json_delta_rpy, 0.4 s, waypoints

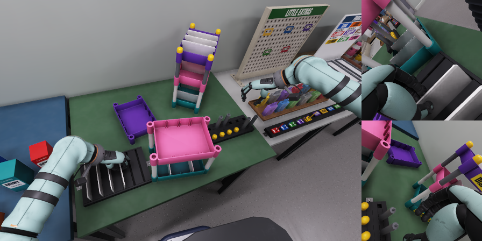R 540 -239 988, 0 0 -100, 64 76 0, 31, tips 13 17 105, 18 61 105, 3 61 105. L 434 274 809, 0 0 -100, -16 99 0, 0, tips 14 -36 101, 18 -48 104, 4 -48 102. Base. Camera 154 175 1437, 58 -22 -79, -22 -97 11

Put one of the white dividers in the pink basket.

{"right": {"position": {"x": 0.0, "y": 0.0, "z": -0.1}, "thumb": {"thumb_x": -0.2, "thumb_y": 0.1, "thumb_z": 0.0}, "index": {"index_x": 0.1, "index_y": 0.3, "index_z": 0.1}, "middle": {"middle_x": 0.0, "middle_y": -0.1, "middle_z": 0.0}}, "left": {"position": {"x": -0.4, "y": 0.1, "z": 14.5}, "thumb": {"thumb_x": 1.5, "thumb_y": -9.6, "thumb_z": -4.5}, "index": {"index_x": -0.3, "index_y": 5.1, "index_z": -1.5}, "middle": {"middle_x": 0.1, "middle_y": 4.1, "middle_z": -2.0}}, "base": {"forward": -0.1, "left": 0.0, "turn_left": 0.0}}
